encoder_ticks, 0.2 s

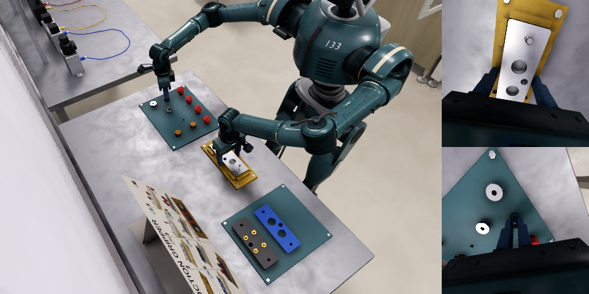R joints 51 61 -56 82 -107 86 -140, 475 -426 41, 0 0 -100, -41 -91 0, 10. L joints 86 9 -110 82 -90 68 -17, 453 -10 30, -1 -2 -100, 100 -2 -1, 66. Torso joints 449. Base. Camera 911 584 1035, -36 -51 -78, -82 58 0
2625,2743,1405,2984,827,3024,460,10,3026,2145,796,2976,1022,2826,1849,66,449,0,0,2048

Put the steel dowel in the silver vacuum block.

2651,2755,1415,3005,839,3062,468,0,3055,2156,814,2999,1041,2850,1853,66,449,0,0,2048
